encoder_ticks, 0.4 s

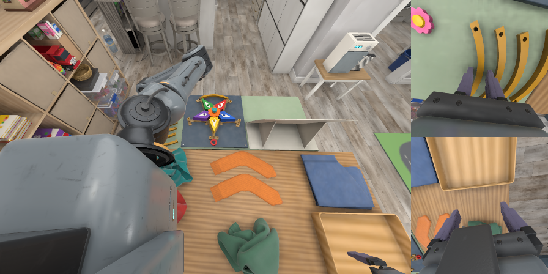R joints 41 -12 9 79 -36 -115 34, 628 -159 221, 14 2 -99, -2 -100 -2, 94. L joints 72 62 138 109 62 -18 -85, -84 564 25, 0 0 -100, -9 -100 0, 30. Torso joints 548. Base. Head 86 63. Camera 165 63 781, 3 45 -89, 100 -7 0
2513,1906,2147,2946,1640,742,2433,94,2868,2748,3616,3288,2752,1843,1083,30,548,0,0,2048,3025,2764

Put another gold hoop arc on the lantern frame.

2513,1906,2147,2946,1640,742,2433,94,2858,2755,3644,3276,2730,1842,1090,30,548,0,0,2048,3025,2764
